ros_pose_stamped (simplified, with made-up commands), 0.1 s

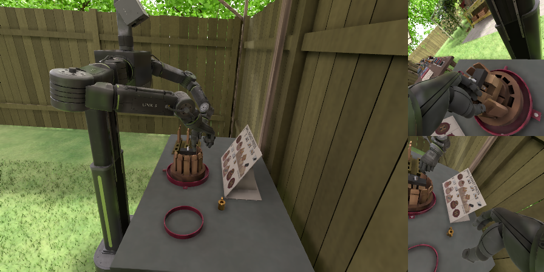R 433 -330 369, 0 1 -100, 76 65 1, 50, tips 13 8 105, 20 70 105, 5 71 105, -8 33 55, -17 32 50. L 385 103 188, 2 1 -100, 49 87 2, 16, tips 12 -25 105, 20 -53 106, 5 -53 106, -8 -34 52, -18 -33 47. Base. Camera 450 -1044 715, -1 92 -39, 100 4 5
right_pose: {position: {x: 0.4333, y: -0.3305, z: 0.3693}, orientation: {x: 0.420, y: 0.908, z: 0.004, w: 0.001}}
right_gripper: {position: 0.0498}
right_thumb: {thumb_x: 0.0125, thumb_y: 0.0081, thumb_z: 0.1047}
right_index: {index_x: 0.0199, index_y: 0.0704, index_z: 0.1052}
right_middle: {middle_x: 0.0050, middle_y: 0.0706, middle_z: 0.1054}
right_ring: {ring_x: -0.0081, ring_y: 0.0335, ring_z: 0.0553}
right_little: {little_x: -0.0175, little_y: 0.0324, little_z: 0.0498}
left_pose: {position: {x: 0.3852, y: 0.1026, z: 0.1884}, orientation: {x: 0.251, y: 0.968, z: 0.009, w: 0.009}}
left_gripper: {position: 0.0158}
left_thumb: {thumb_x: 0.0124, thumb_y: -0.0250, thumb_z: 0.1051}
left_index: {index_x: 0.0199, index_y: -0.0534, index_z: 0.1058}
left_middle: {middle_x: 0.0050, middle_y: -0.0534, middle_z: 0.1058}
left_ring: {ring_x: -0.0084, ring_y: -0.0343, ring_z: 0.0522}
left_little: {little_x: -0.0182, little_y: -0.0329, little_z: 0.0468}
base: {forward: 0.0000, left: 0.0000, turn_left: 0.000}

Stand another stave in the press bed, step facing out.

right_pose: {position: {x: 0.4331, y: -0.3303, z: 0.3695}, orientation: {x: 0.420, y: 0.908, z: 0.003, w: 0.001}}
right_gripper: {position: 0.0496}
right_thumb: {thumb_x: 0.0125, thumb_y: 0.0083, thumb_z: 0.1047}
right_index: {index_x: 0.0199, index_y: 0.0706, index_z: 0.1052}
right_middle: {middle_x: 0.0049, middle_y: 0.0704, middle_z: 0.1054}
right_ring: {ring_x: -0.0081, ring_y: 0.0335, ring_z: 0.0555}
right_little: {little_x: -0.0181, little_y: 0.0324, little_z: 0.0492}
left_pose: {position: {x: 0.3845, y: 0.1033, z: 0.2179}, orientation: {x: 0.251, y: 0.968, z: 0.008, w: 0.008}}
left_gripper: {position: 0.0165}
left_thumb: {thumb_x: 0.0124, thumb_y: -0.0250, thumb_z: 0.1041}
left_index: {index_x: 0.0199, index_y: -0.0538, index_z: 0.1058}
left_middle: {middle_x: 0.0050, middle_y: -0.0540, middle_z: 0.1057}
left_ring: {ring_x: -0.0084, ring_y: -0.0336, ring_z: 0.0545}
left_little: {little_x: -0.0172, little_y: -0.0319, little_z: 0.0487}
